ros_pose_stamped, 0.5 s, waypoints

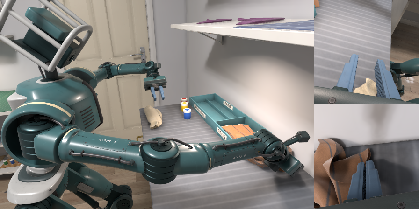R 775 -238 24, 68 24 -70, 20 -97 -14, 2. L 409 189 155, 5 -86 -50, -100 -6 0, 28. Base. Camera 303 -709 498, 10 92 -39, 99 -13 -7
right_pose: {position: {x: 0.7752, y: -0.2375, z: 0.0236}, orientation: {x: -0.918, y: -0.068, z: -0.376, w: 0.104}}
right_gripper: {position: 0.0019}
left_pose: {position: {x: 0.4095, y: 0.1892, z: 0.1553}, orientation: {x: 0.629, y: -0.595, z: 0.365, w: 0.342}}
left_gripper: {position: 0.0281}
base: {forward: 0.0000, left: 0.0000, turn_left: 0.000}

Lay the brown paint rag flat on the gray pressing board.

right_pose: {position: {x: 0.6662, y: -0.2316, z: 0.1705}, orientation: {x: -0.851, y: -0.322, z: -0.415, w: 0.001}}
right_gripper: {position: 0.0003}
left_pose: {position: {x: 0.4096, y: 0.1892, z: 0.1553}, orientation: {x: 0.629, y: -0.595, z: 0.365, w: 0.342}}
left_gripper: {position: 0.0276}
